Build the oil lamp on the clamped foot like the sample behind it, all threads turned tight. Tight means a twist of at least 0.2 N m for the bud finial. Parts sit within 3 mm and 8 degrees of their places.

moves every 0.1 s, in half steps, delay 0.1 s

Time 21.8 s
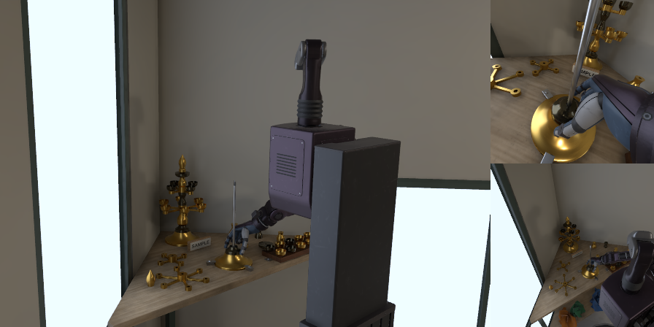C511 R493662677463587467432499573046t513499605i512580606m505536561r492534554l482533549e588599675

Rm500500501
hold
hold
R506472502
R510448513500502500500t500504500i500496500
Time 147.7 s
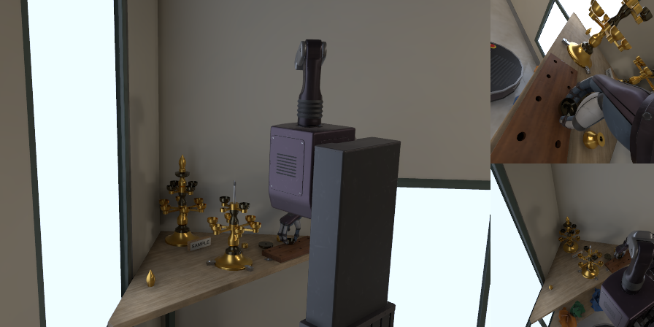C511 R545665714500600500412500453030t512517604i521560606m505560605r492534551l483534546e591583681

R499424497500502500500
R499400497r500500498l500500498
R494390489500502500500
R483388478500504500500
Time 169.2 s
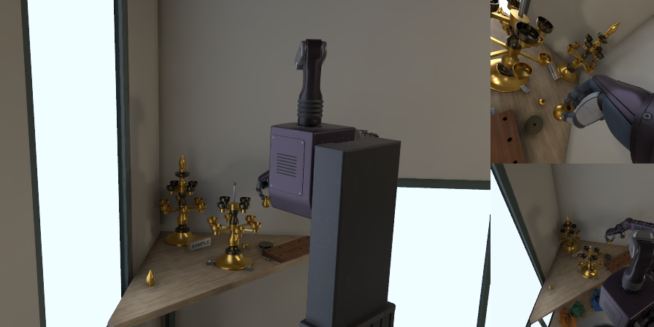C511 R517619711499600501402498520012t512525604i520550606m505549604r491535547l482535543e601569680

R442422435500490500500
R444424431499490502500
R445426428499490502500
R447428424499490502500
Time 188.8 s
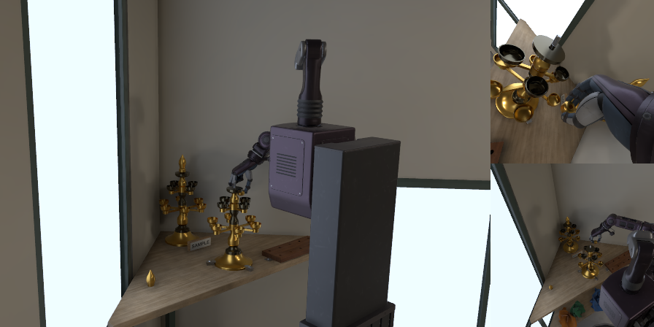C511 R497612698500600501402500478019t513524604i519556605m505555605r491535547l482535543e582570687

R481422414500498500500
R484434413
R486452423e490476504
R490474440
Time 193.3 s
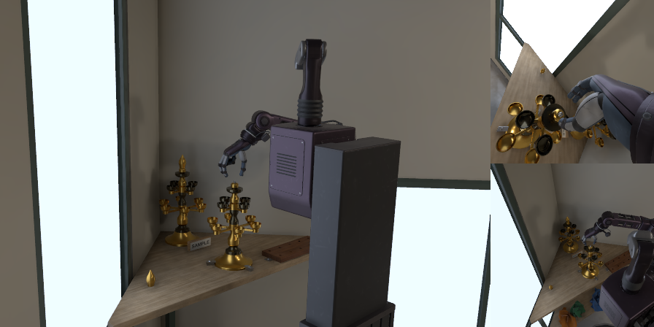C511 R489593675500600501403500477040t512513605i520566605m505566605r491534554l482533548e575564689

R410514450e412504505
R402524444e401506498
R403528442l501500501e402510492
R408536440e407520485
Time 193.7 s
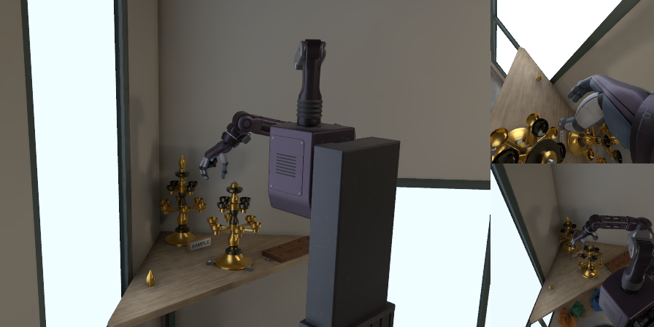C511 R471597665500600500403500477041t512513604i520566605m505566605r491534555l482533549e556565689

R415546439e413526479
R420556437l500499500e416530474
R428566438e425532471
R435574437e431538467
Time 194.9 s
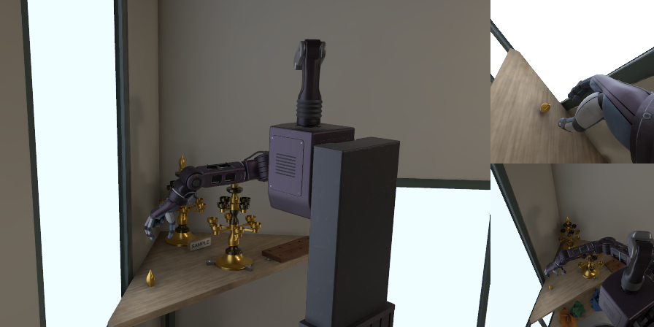C511 R434640631500600500402500478041t512513605i520566605m505566605r492534555l482533550e517589664

R479584472
R491572485
R498550495
hold
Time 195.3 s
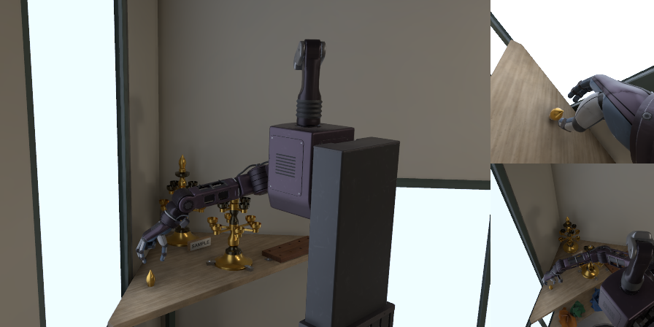C511 R431655627500600500402500478041t512513605i520566605m505566605r492534555l482533550e515597657

hold
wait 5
R500500500
hold
hold
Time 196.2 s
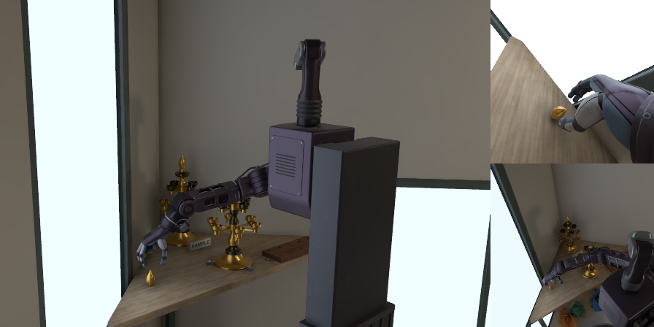C511 R431655627500600500402500478041t512513605i520566605m505566605r492534555l482533550e515597656

hold
R493518501
R485538505
R486550503
R493550501e487512473
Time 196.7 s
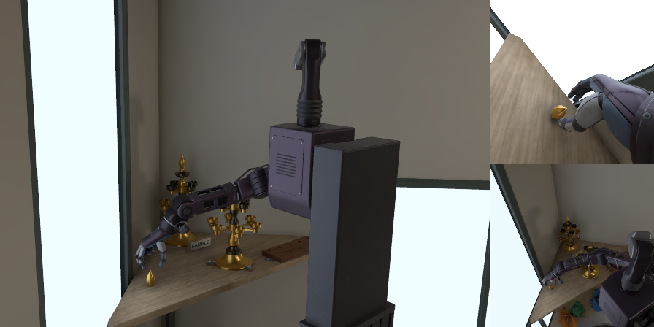C511 R430660628500600500402500478041t512513605i520566605m505566605r492534555l482533550e513599653

R498542499
R501532498t501506500i500494500m500494500
R501520498t501512500i500488500m500488500
R501508498t500512500i500488500m500488500
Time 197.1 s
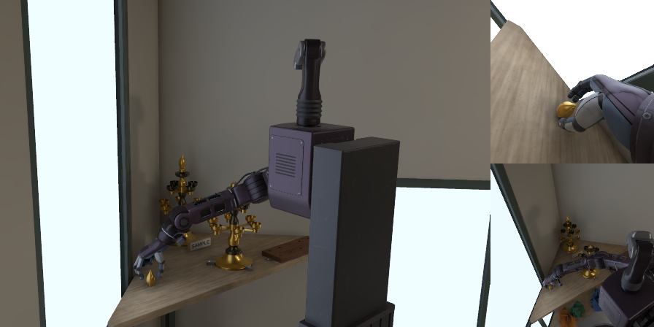C511 R429667628500600500402500478035t512516605i520563605m505563605r492534555l482533550e512601649

R501502498t500502500i500499500m500499500
Rt500506498i500499499m500499499r500500499
Rt501512496i499496498m499496497r500500497l501500498
Rt502514496i499493498m499494497
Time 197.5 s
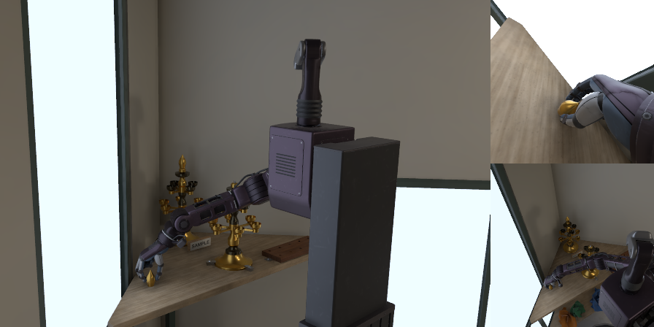C511 R429668628500600500402500478023t513522604i520558605m506558605r492534555l482532550e512601649

Rm500494498l501500498
Ri499492499m500493499r500500498l501500498
Rt501513497r500500498
R501482498i499493498m500494498r500500498l500500498
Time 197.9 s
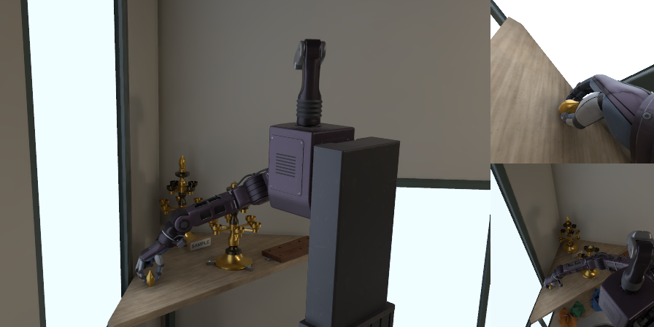C511 R429668628500600500402500478022t513523604i520557605m505556605r492534552l483533547e512601649

R501452498
R500418500r500500498l500500498
R500396500501498498500
R506384502
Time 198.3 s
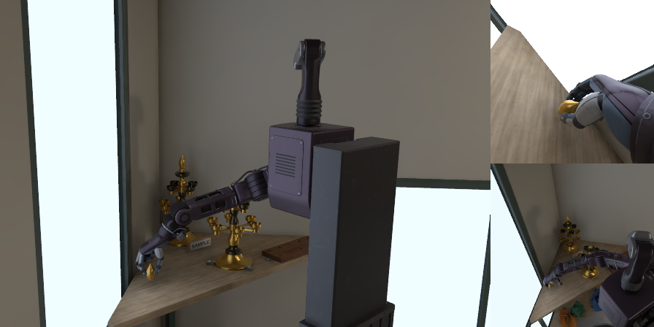C511 R429655628500600500403500478021t513523604i520557605m505556605r492533549l482533544e513596655

R514384508500494500500r500501498l500501499e506438552
R526392521500490500500e519440558
R542402535500484500500
R556410547500478500500
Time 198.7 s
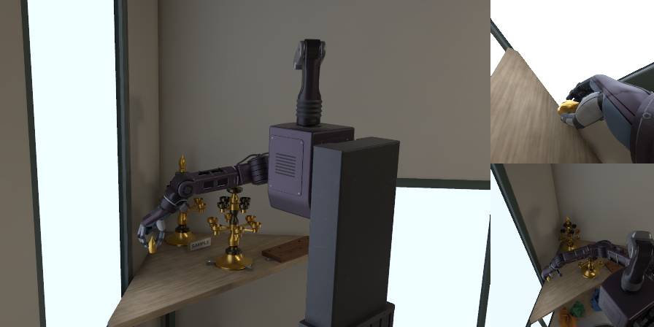C511 R432636631500600501404500473021t513523604i520557605m505556605r492534548l482534544e517585666

R566422555498474499500
R571430558499472497500
R575434559499472497500
R575436559500470500500
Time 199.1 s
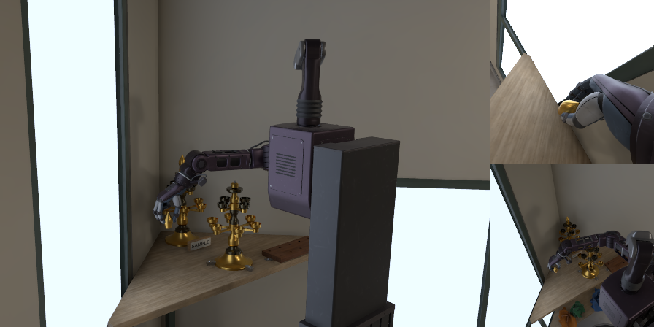C511 R445621642500600500410500457021t513523604i520557605m505556605r492534548l482534543e529577678

R577438560500470500500
R580440559500470500500
R580442557499470497500
R582444558499470497500e565470525
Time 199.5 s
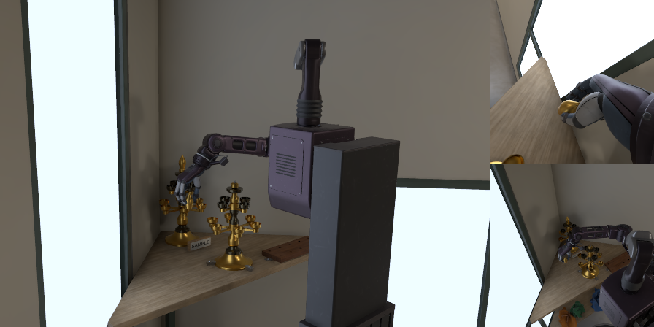C511 R460609654499600501420500441021t513523604i520557605m505556605r492534548l482534543e543572685

R585444557499470497500e571460523
R585446557500470500500e570444520
R587446557500470500500e569436516
R584450554500470500500
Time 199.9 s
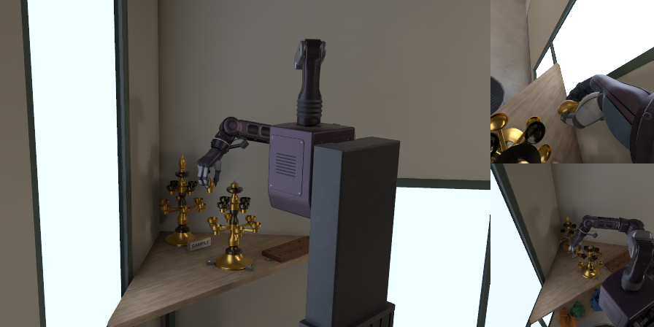C511 R479597667500600501435501424021t513523604i520557605m505556605r492534548l482534543e557562689

R575452548498472499500
R560468538498474499500
R539488527498474499500
R520504515500480500500
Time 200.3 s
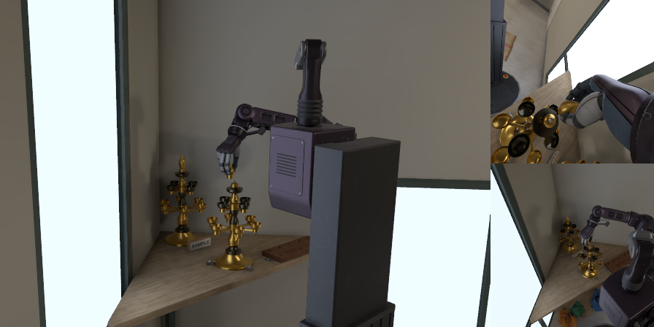C511 R491591675500600500450500413021t513523604i520557605m505556605r492534548l482534543e565559690

R507506505e505452498
R503502499501496498500t500513496r500501499l500501499
hold
hold
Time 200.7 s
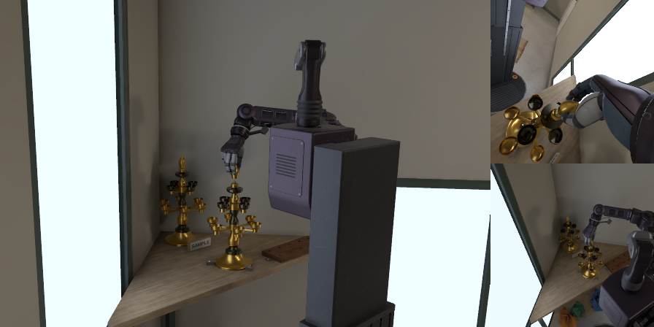C511 R492592676500600500455500411021t513523604i520557605m505556605r492535547l482534543e565553689

R498508499
R497516501e497502501
R497518501e500496500
R499514497e500494500
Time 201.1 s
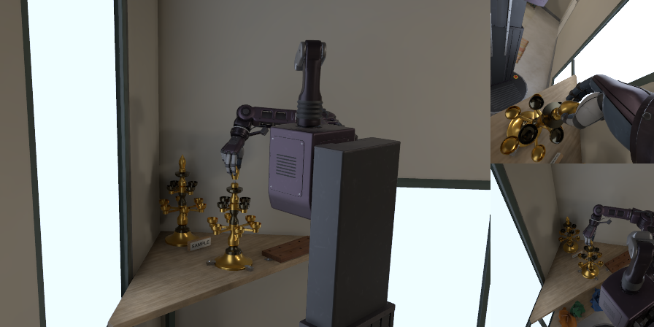C511 R492594677501600500455500411021t512523604i520557605m505556605r492535547l482535543e565553689

R500508496e500498500
R499502497
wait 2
R499496497
R499492497e503490499
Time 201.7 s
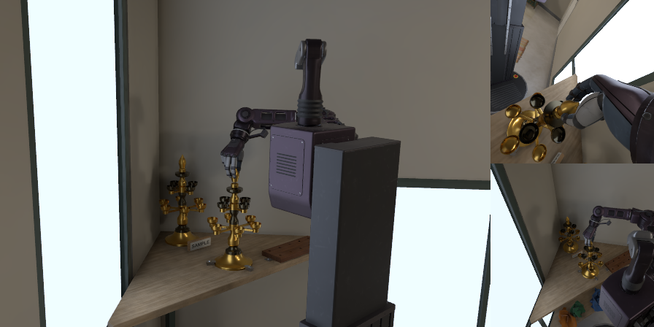C511 R492595677500600500455500411021t512523604i520557605m505556605r492535547l482535543e565552689

Re503490499
hold
hold
R500498496502512501500t501515496i499492498m500493498r499501500
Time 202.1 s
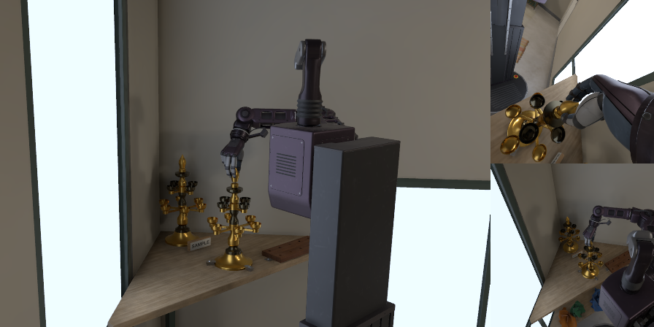C511 R492595677501600500455500411021t512523604i520557605m505556605r492535547l482535543e565551689

R502504496502530501500t502516495
R503506497502562501500
R503504497500592500500e572486493
R502502496499606502500
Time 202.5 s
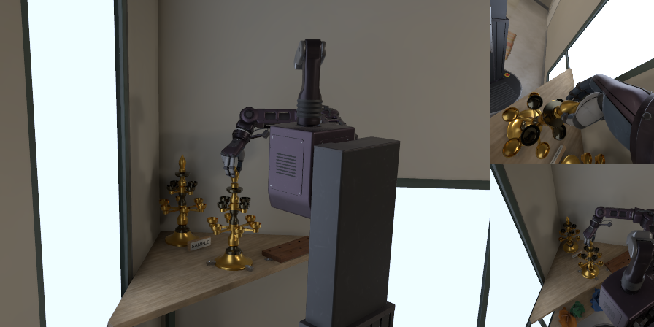C511 R492595677500600501432501427021t512523604i520557605m505556605r491536547l482535543e573550689

R501502498499608502500
R501502498500606500500e538466487
R499502497500602500500
R499504497500602500500
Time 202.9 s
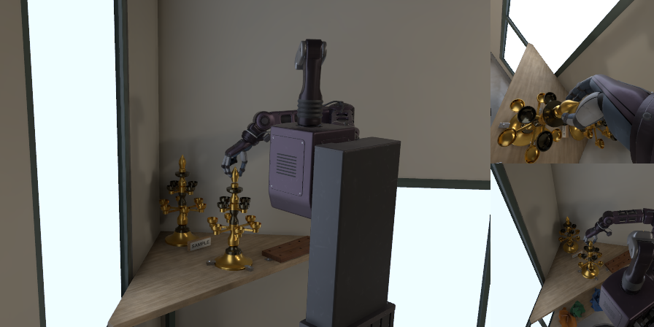C511 R492595677500600501400500498021t512523604i520557605m505556605r491536547l482535543e581544686

R499502497500606500500
R499502497500610500500
R499502497500616500500e423460498
R499502497500618500500e398426484
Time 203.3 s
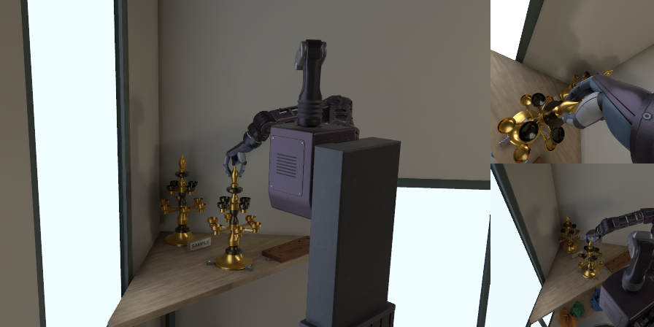C511 R492595676500600499424500565021t512523604i520557605m505557605r491536547l482535543e572539687

R498502499501618498500e380396461
R500502500501616498500t504515496i498491498m500492497e371388436
R500502500503616497500e371394419
R502502501502618496500t502509498i499495499m500496499e377410406
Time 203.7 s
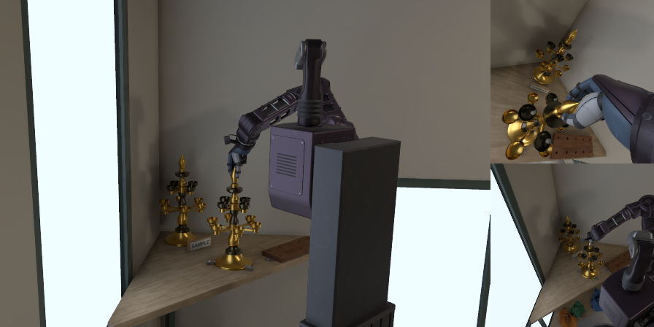C511 R492595676499600500492500600021t513523604i520556605m505556604r491536547l482535543e549518676

R502502501501618498500t499501500i500499500m500500501e387436406
R500502500502592501500t499499500i500502500m500503501
R501502498502536501500t499497499i500505500m500505500e467490471
R502502501501472498500t501494500i500507500m500507500r500500501l500500501
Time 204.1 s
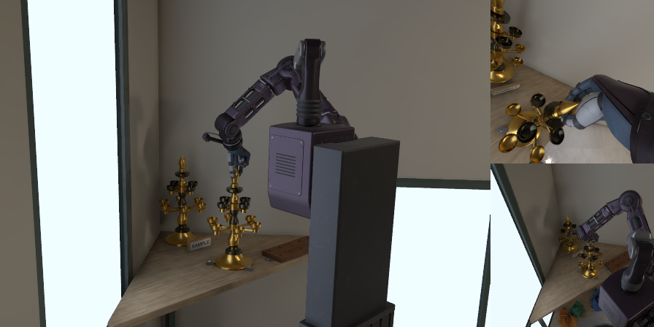C511 R492596676499600501548500588026t511520604i520559605m505559605r491536547l482535543e534510664

R503500499499422497500t501494500i500506500r500500503l500499504
R502498496499394497500t501495500i500503500r500499503l500499503
R500498494500384500500t501498500r500498505l501498503e602522557
R500500496500384500500r500499504l501499504e622558581
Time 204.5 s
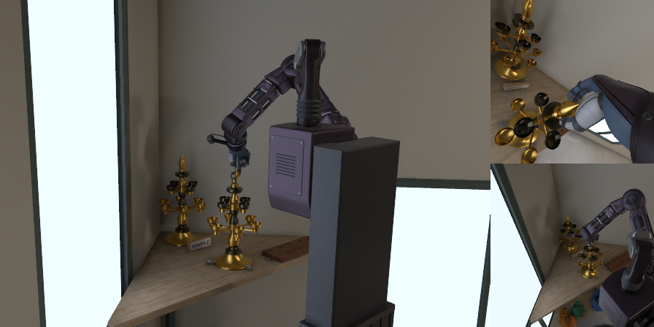C511 R492596676501600500487500599038t512514604i520564605m505564605r491535551l482533546e546510669

R499500497499384502500r500501503e637592587
R498500499499382502500t500501500r500500502e639614577
R500500500500382500500l500500501e625616554
R500500500500388500500l500500501
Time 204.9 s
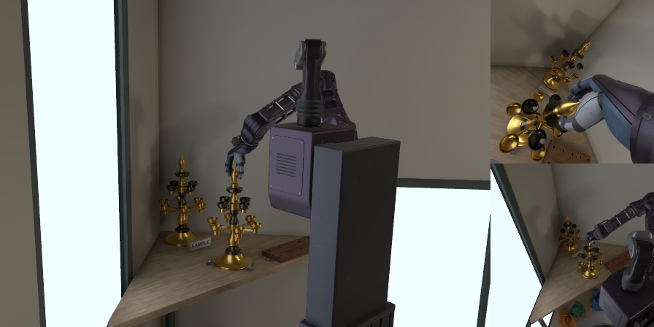C511 R492596676500600500427500568037t513514604i520564605m505564605r491535554l482533549e571529684

R499500497500398500500r500499501
R497498497499404502500
R496498498499408502500e520542508
R496498500499408502500e506570518
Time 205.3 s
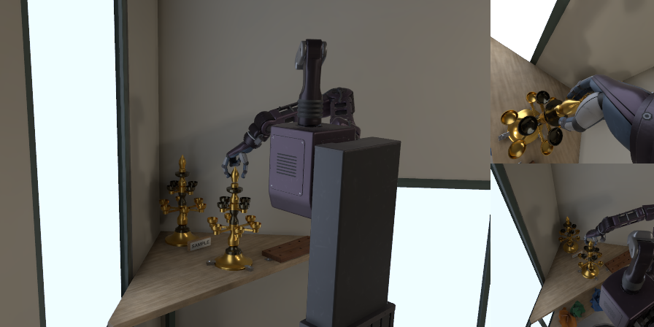C511 R493596676501600500400501506037t513515604i520564605m505564605r491534555l482533550e580537685

R500500500500404500500t500505500i500495500m500495500e485576520
R501500498500394500500
R500500496500386500500i500495500m500495500
R496498494500382500500t500503500i500501500
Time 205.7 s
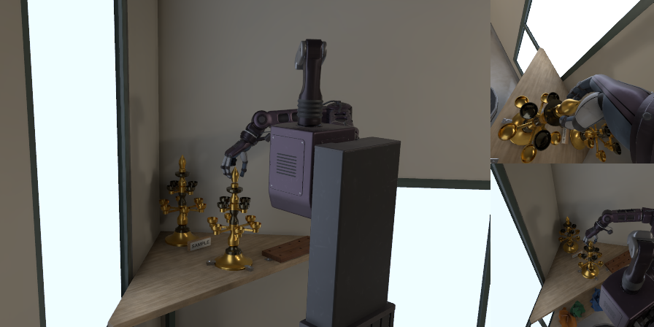C511 R493596677501600500418501443029t513518604i520561605m505560605r491533555l482533550e574549688

R498498495499402502500t500503500i500501500m500501500e427506504
R500498496499454502500t500503500m500501500
R502498496502518501500t500501500i500499500m500498500
R503500497503572499500t500507498i499495499m500494498r500500499l500500499
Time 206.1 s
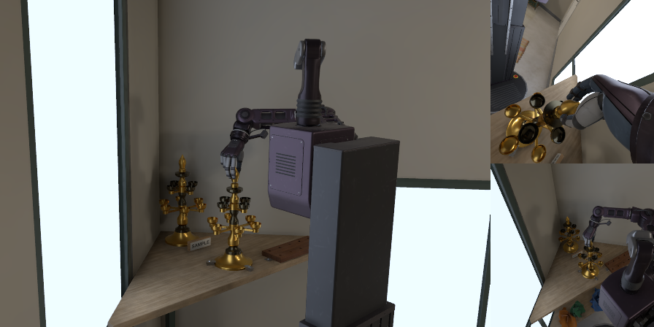C511 R492596677500600500454500411028t513520604i520561605m505560605r491533555l482533550e566550689

R503500497502600501500t501514496i499492498m500491497r500500497l501500498e573476491
R502500496500610500500t502514496
R499498497499610502500t502514496i499493499m499491497l501501498
R499498497499606502500r500500498l501500498
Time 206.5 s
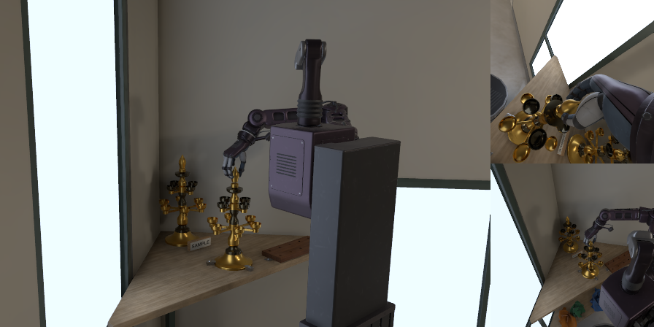C511 R493596677501600501407501464023t512523603i520558605m505558605r492533553l482533548e578544687

R499498497501600503500t502514496i499492498m499490496r500500498
R499498497500596500500m500490497r500500498l500500498e497464492
R499498497500596500500
R499498497501602503500t502515496r500500498l500500498
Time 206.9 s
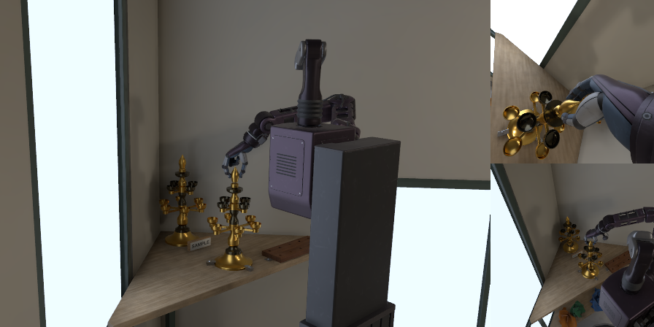C511 R493596676501600500402501521022t513523604i520558605m505558605r492533551l482533546e579538685

R498498499501610503500e435474499
R499498497501616503500e408448488
R499498497500618500500r500501499l500501499e385414465
R498498499500620500500e371394440
